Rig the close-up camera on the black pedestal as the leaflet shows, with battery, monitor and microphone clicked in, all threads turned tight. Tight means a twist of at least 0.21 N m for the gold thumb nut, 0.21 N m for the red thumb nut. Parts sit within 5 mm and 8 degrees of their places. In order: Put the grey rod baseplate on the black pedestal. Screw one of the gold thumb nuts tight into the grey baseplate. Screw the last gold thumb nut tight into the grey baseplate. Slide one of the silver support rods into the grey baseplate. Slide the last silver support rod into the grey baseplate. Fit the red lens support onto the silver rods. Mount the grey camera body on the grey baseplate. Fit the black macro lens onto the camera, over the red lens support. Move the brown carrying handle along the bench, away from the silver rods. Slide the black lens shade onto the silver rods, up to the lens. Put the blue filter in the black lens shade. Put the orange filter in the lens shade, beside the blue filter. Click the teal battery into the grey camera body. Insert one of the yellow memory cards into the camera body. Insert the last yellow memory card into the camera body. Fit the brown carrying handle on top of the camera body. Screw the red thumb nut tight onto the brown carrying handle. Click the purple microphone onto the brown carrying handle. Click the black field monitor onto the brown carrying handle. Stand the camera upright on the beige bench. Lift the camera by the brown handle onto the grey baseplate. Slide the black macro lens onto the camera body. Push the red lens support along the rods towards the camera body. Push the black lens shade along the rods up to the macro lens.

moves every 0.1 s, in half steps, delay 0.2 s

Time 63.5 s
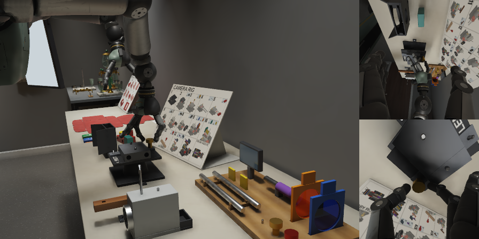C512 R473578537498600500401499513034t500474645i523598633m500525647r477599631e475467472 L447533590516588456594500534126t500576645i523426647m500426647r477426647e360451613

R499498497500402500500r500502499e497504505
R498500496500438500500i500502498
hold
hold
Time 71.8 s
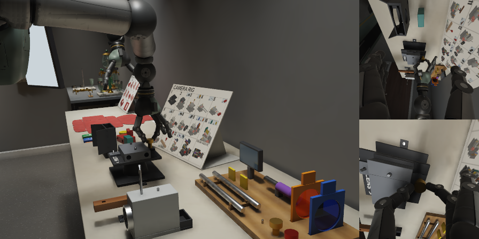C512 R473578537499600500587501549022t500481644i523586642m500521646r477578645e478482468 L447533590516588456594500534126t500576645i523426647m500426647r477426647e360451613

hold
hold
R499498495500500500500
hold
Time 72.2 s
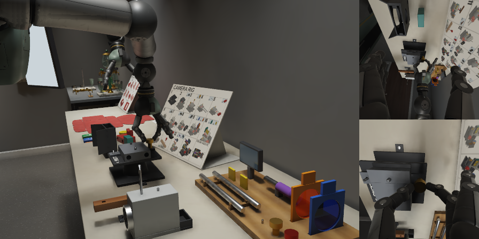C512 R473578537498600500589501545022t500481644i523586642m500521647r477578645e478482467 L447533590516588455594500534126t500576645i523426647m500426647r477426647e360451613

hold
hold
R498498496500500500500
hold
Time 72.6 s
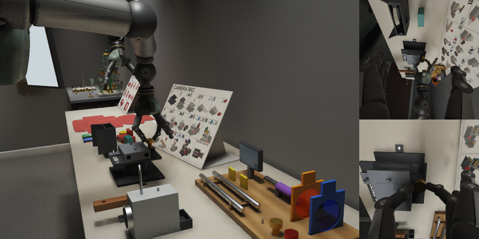C512 R473578537498600501590501544022t500481644i523586642m500520647r477578645e478483467 L447533590516588456594500534126t500576645i523426647m500426647r477426647e360451613

Rt500508497i500501499m500480492
hold
R498498496500500500500i500500499
Ri500497501m500481493
Ri500496502
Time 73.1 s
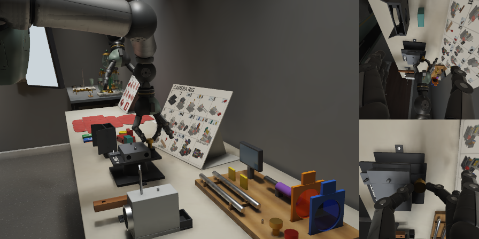C512 R473578537498600501590501544022t500480645i523586641m500520646r477578645e478483467 L447533590516588456594500534126t500576645i523426647m500426647r477426647e360451613

Ri500494503
hold
R499498495500498500500t500505498i500498501m500489496
R499498490498494499500t500501500i500503499m500499500
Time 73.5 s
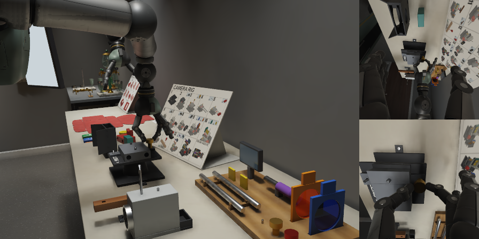C512 R473578537498600501590501543022t500480645i523581644m500520646r477578645e478483467 L447533590516588456594500534126t500576645i523426647m500426647r477426647e360451613

R500498488498474499500t500499500i500504498m500501500
R499500490498434499500e494466513
R500500493500404500500t500498500m500499500e493454519
R499498497502394501500m500499500
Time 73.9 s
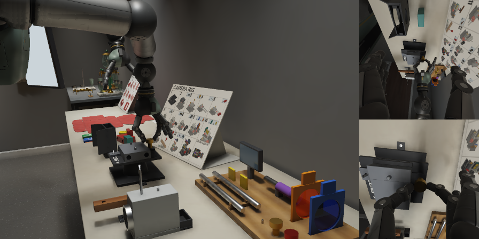C512 R473578536499600499577502564026t500480645i523583643m500523647r477578645e478479468 L447533590516588456594500534126t500576645i523426647m500426647r477426647e360451613

R498496499502394501500t500495500i500501499m500502499r500502499
R498498496500394500500t500496500
R498498496500396500500
R499498497502394501500
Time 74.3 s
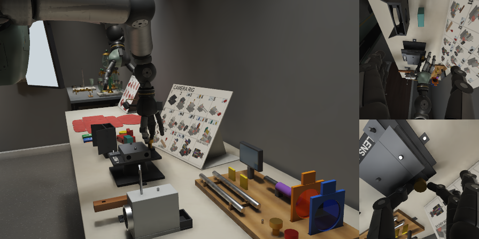C512 R473578536499600499498501600032t500476645i523584642m500525646r477579644e477472470 L447533590516588456594500534126t500576645i523426647m500426647r477426647e360451613

R499498497502392501500t500499500i500508495m500499500r500510495
R499498497502394501500t500499500i500513492r500516491e493492508
R499496497502394501500t500499500i500514491m500500501e499504502
R499498497502396501500t500499500i500510493r500514491e498500503
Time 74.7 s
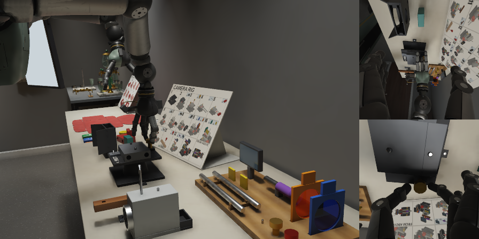C512 R473578536499600499433500574033t500475645i523591638m500525646r477587640e475467472 L447533590516588456594500534126t500576645i523426647m500426647r477426647e360451613

R499498497502394501500i500506495e494500506
R498498496500392500500r500507495e497506505
R498498496500394500500i500502498e500504504
R499498497503394499500e495498504
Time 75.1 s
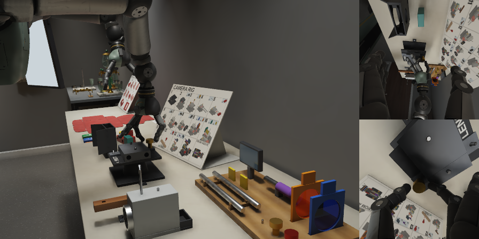C512 R473578536498600499400498504034t500474645i523601631m500525647r477601631e475468472 L447533590516588456594500534126t500576645i523426647m500426647r477426647e360451613

R499498497503412499500i500502498r500501499e495498504
R498498496500456500500
Ri500503497r500502498
hold
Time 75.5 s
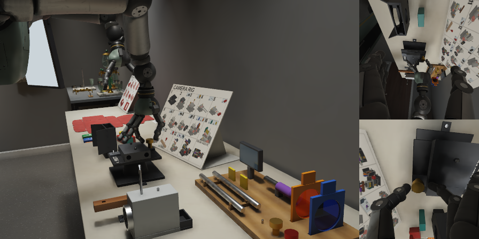C512 R473578536499600499416498446034t500474645i523600631m500525647r477601631e475467472 L447533590516588456594500534126t500576645i523426647m500426647r477426647e360451614

hold
R500498500t500503500i500502498m500496500
R500498500500502500500t500505500m500494500r500502498
Rm500494500
Rt500505500m500495499
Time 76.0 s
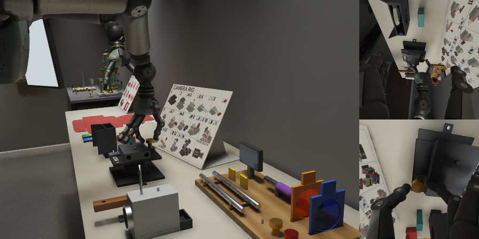C512 R473578536499600499415498447032t500475645i523600631m500524647r477601631e475467472 L447533590516588456594500534126t500576645i523426647m500426647r477426647e360451614

R497498498500502500500t500502500r500502498
R497498498500510500500t500506498i500501499m500491496r500500499
R498498496500546500500t500510496i500497502m500484494r500497502
R498498496500584500500t500511496i500494505m500483494r500495504
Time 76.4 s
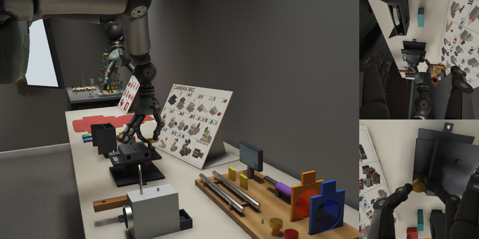C512 R473578536499600499413498450025t500477645i523600632m500519646r477599632e475467472 L447533590516588456594500534126t500576645i523426647m500426647r477426647e360451614

R499498497500600500500t500512496i500494505m500483494r500495504
R499498497498604499500i500496503r500496503
R498498496498606499500i500496502
R499498495499604497500i500497502r500498501e501524498
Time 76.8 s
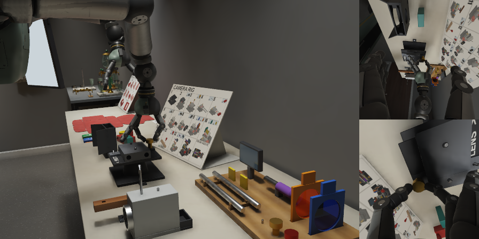C512 R473578537498600499400498508023t500478645i523593637m500518646r477592638e477474470 L447533590516588456594500534126t500576645i523426647m500426647r477426647e360451614

R499498495499606497500i500497502r500498501e499512502
R499498495500608500500i500495503e500502504
R499498495500604500500i500496502r500496502e498502503
R499498495498606499500e495504504
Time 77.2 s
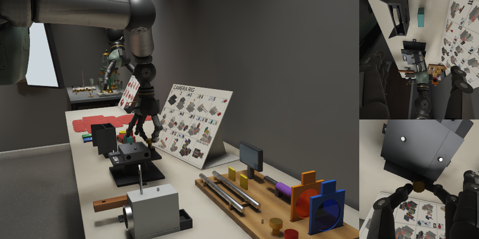C512 R473578537499600499436500577023t500478645i523589640m500518646r477589640e477477469 L447533590516588456594500534126t500576645i523426647m500426647r477426647e360451613

R499498495498608499500i500497501r500495503e495500509
R498498496500604500500i500496502r500495503e498500508
R498498496500604500500e497498501
R497498493498604499500i500495502
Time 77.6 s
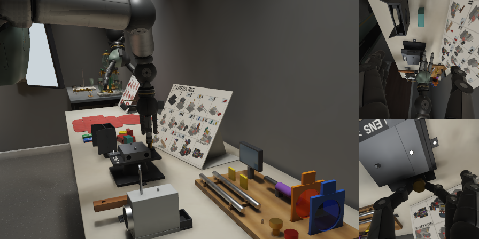C512 R473578537499600499512501599023t500479645i523584642m500519646r477585642e477478469 L447533590516588456594500534126t500576645i523426647m500426647r477426647e360451613

R497498493498608499500e497520501
R496498495498600499500
R496498495500560500500
R497498493500522500500
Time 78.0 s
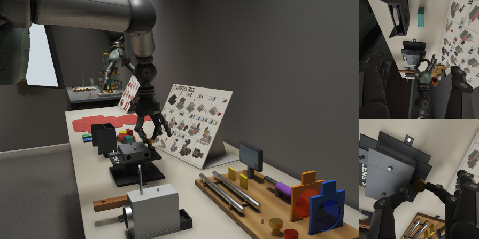C512 R474578537499600499579502561022t500479645i523579645m500519646r477582644e477481468 L447533590516588456594500534126t500576645i523426647m500426647r477426647e360451613

hold
hold
R498498496500500500500
hold
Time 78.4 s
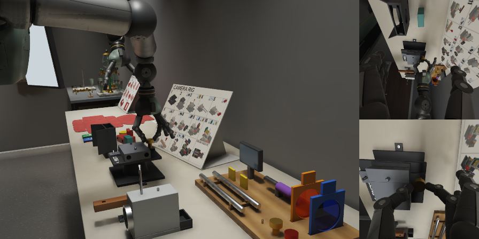C512 R474578537499600499589502545022t500479645i523578645m500519646r477582644e478482468 L447533590516588456594500534126t500576645i523426647m500426647r477426647e360451613

hold
hold
R498498496500500500500
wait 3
R498498496500498500500t500507498m500487496
R497498493500488500500t500502499m500496499
R497498493500452500500t500499500m500501500
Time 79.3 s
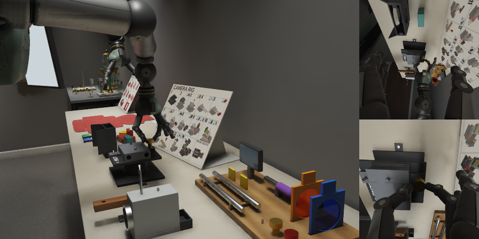C512 R474578537499600499589502545022t500479645i523578645m500519646r477582644e477482468 L447533590516588456594500534126t500576645i523426647m500426647r477426647e360451613

R498500496502414501500
R497500498502396501500t500498500
R498498496502394501500m500500499e495468516
R499496497500394500500t500496500m500502499
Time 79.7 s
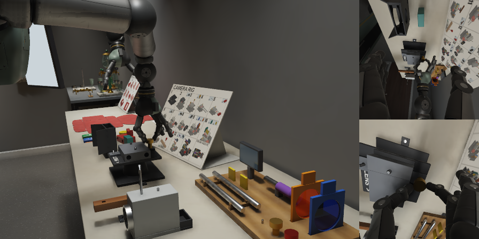C512 R473578536499600499553501585026t500478645i523578645m500522647r477582644e477479469 L447533590516588456594500534126t500576645i523426647m500426647r477426647e360451613

R499496497500394500500m500503499
R499498497502396501500
R499498497502394501500t500498500i500510495m500502500r500509495e489468514
R499498497502394501500i500517491r500515491e490476513
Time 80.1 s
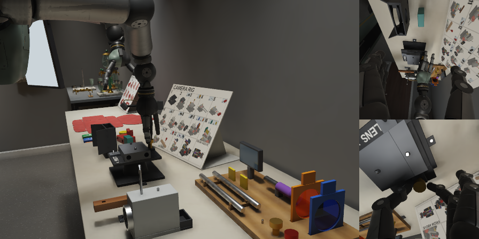C512 R473578536499600499485501599031t500475645i523578645m500524646r477581644e476471471 L447533590516588456594500534126t500576645i523426647m500426647r477426647e360451613

R499498497502394501500i500516490r500514490e496490507
R499498497502394501500i500513491r500508494e497496505
R499498497500394500500i500508493r500505496e496504507
R498498496500394500500i500509493e500508504
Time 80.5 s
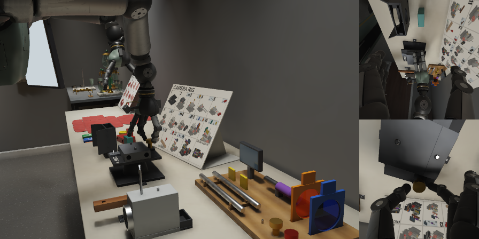C512 R473578536498600499413499549034t500474645i523594636m500525646r477593637e475467472 L447533590516588456594500534126t500576645i523426647m500426647r477426647e360451613

R498498496502394501500r500504497e499504502
R499498497503394499500i500504496r500504497e499500502
R499498497503402499500i500502498r500504497e496504502
R499498497500440500500r500504496
